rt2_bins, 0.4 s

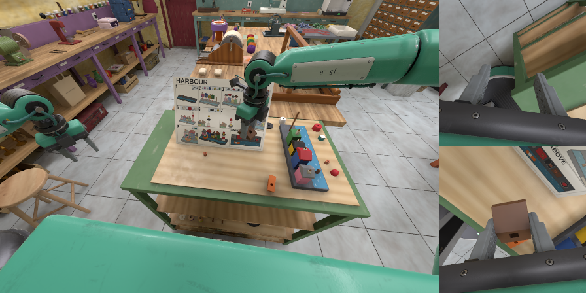R 518 -35 194, 0 1 -100, 83 -56 -1, 41. L 394 556 123, 1 0 -100, 77 -63 1, 59. Base. Camera 131 13 556, 64 9 -76, 14 -99 0

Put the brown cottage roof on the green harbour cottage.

0 158 71 129 128 129 70 182 128 128 128 128 128 128 117 128 128 128
